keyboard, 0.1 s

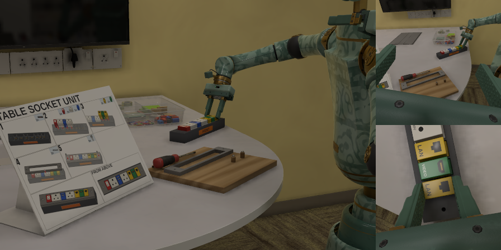R 96 492 2229, -28 85 -44, -84 0 54, 38. L 384 100 1409, -53 7 85, 82 30 49, 110. Base. Camera 545, 0 23 97, 100 0 0

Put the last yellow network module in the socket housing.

R> z14
